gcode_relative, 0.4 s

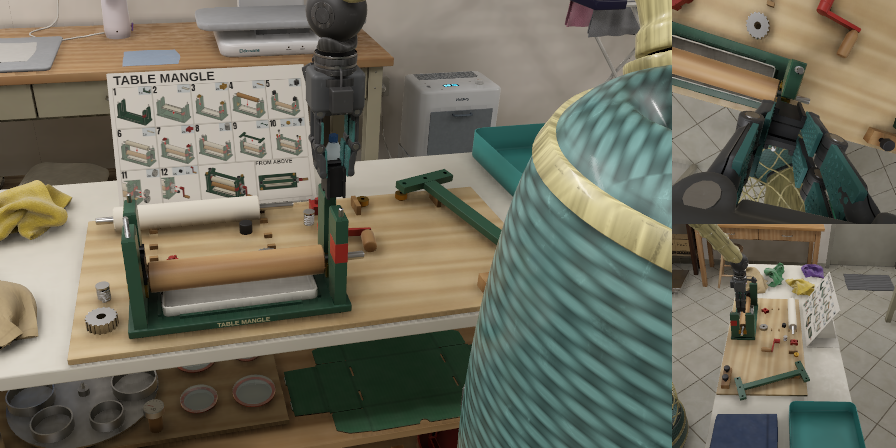R 594 -382 263, -1 1 -100, -70 -72 0, 30. Base. Camera 65 462 706, 46 -74 -49, -84 -54 2

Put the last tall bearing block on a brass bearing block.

G91 G1 X0.4 Y-1.4 Z-12.1 A0.1 B-0.3 C0.2 S19.9
